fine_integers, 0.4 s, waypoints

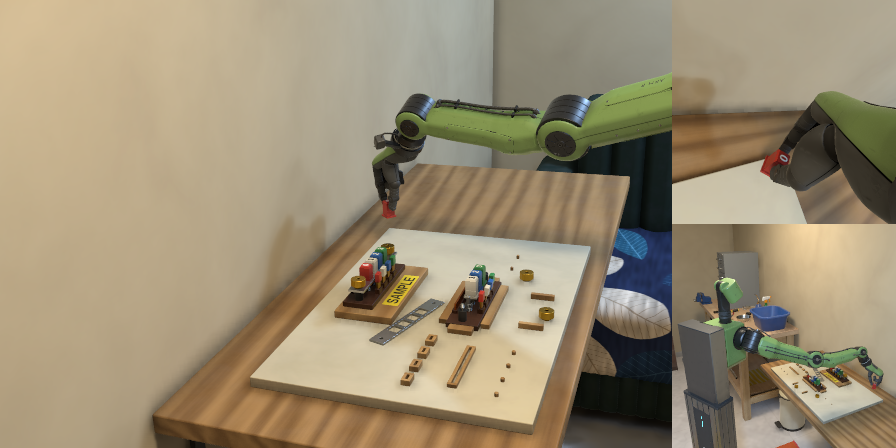R 565 -659 919, -2 1 -100, 32 -95 -1, 5, tips 15 33 124, 15 62 126, 7 43 69, -10 41 61. Base. Camera 816 1016 1491, -8 -94 -34, -99 10 -5
56511,-65852,91870,-30895,-5084,221,472,1484,3302,12447,1526,6209,12555,664,4338,6922,-963,4063,6099,0,0,0

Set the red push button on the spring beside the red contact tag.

56522,-65796,101983,-30895,-5091,207,0,1516,3899,12302,1620,5606,12384,654,4329,6900,-963,4065,6089,6,0,-3
